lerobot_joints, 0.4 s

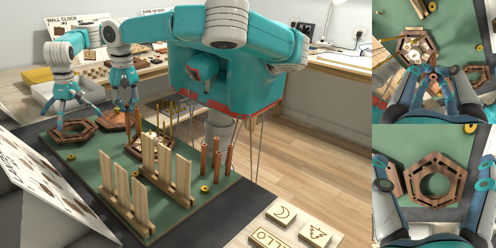R joints 79 46 -66 83 86 -93 97, 531 -201 86, -1 0 -100, 72 -70 0, 126, tips 0 -94 109, 94 0 110, 0 94 110, -94 0 110. L joints 112 27 -90 85 -67 78 92, 440 -4 165, 0 0 -100, 96 27 0, 11, tips 0 11 123, 12 0 123, 0 -13 123, -12 0 123. Torso joints 381. Base. Camera 836 662 524, -61 -63 -48, -73 68 2
{"right_j1.pos": 78.8, "right_j2.pos": 45.6, "right_j3.pos": -65.7, "right_j4.pos": 83.1, "right_j5.pos": 86.3, "right_j6.pos": -92.6, "right_j7.pos": 96.9, "right_grip.pos": 100, "right_thumb_x.pos": 0.0, "right_thumb_y.pos": -93.6, "right_thumb_z.pos": 108.7, "right_index_x.pos": 94.0, "right_index_y.pos": 0.0, "right_index_z.pos": 109.7, "right_middle_x.pos": 0.0, "right_middle_y.pos": 94.0, "right_middle_z.pos": 109.7, "right_ring_x.pos": -94.0, "right_ring_y.pos": 0.0, "right_ring_z.pos": 109.7, "left_j1.pos": 112.1, "left_j2.pos": 27.4, "left_j3.pos": -90.2, "left_j4.pos": 84.8, "left_j5.pos": -66.9, "left_j6.pos": 78.4, "left_j7.pos": 91.5, "left_grip.pos": 9, "left_thumb_x.pos": 0.0, "left_thumb_y.pos": 11.1, "left_thumb_z.pos": 122.7, "left_index_x.pos": 12.4, "left_index_y.pos": 0.0, "left_index_z.pos": 123.4, "left_middle_x.pos": 0.0, "left_middle_y.pos": -13.3, "left_middle_z.pos": 122.8, "left_ring_x.pos": -11.7, "left_ring_y.pos": 0.0, "left_ring_z.pos": 123.0, "t1.pos": 380.7, "forward.pos": 0.0, "left.pos": 0.0, "turn_left.pos": 0.0}

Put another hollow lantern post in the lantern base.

{"right_j1.pos": 78.8, "right_j2.pos": 45.6, "right_j3.pos": -65.6, "right_j4.pos": 83.1, "right_j5.pos": 86.3, "right_j6.pos": -92.6, "right_j7.pos": 96.9, "right_grip.pos": 100, "right_thumb_x.pos": 0.0, "right_thumb_y.pos": -93.7, "right_thumb_z.pos": 108.9, "right_index_x.pos": 94.4, "right_index_y.pos": 0.0, "right_index_z.pos": 109.4, "right_middle_x.pos": 0.0, "right_middle_y.pos": 94.4, "right_middle_z.pos": 109.4, "right_ring_x.pos": -94.4, "right_ring_y.pos": 0.0, "right_ring_z.pos": 109.4, "left_j1.pos": 108.8, "left_j2.pos": 25.8, "left_j3.pos": -92.6, "left_j4.pos": 86.0, "left_j5.pos": -70.4, "left_j6.pos": 74.4, "left_j7.pos": 93.0, "left_grip.pos": 0, "left_thumb_x.pos": 0.0, "left_thumb_y.pos": 9.9, "left_thumb_z.pos": 122.6, "left_index_x.pos": 7.9, "left_index_y.pos": 0.0, "left_index_z.pos": 121.3, "left_middle_x.pos": 0.0, "left_middle_y.pos": -9.9, "left_middle_z.pos": 120.8, "left_ring_x.pos": -7.9, "left_ring_y.pos": 0.0, "left_ring_z.pos": 121.2, "t1.pos": 380.7, "forward.pos": 0.0, "left.pos": 0.0, "turn_left.pos": 0.0}
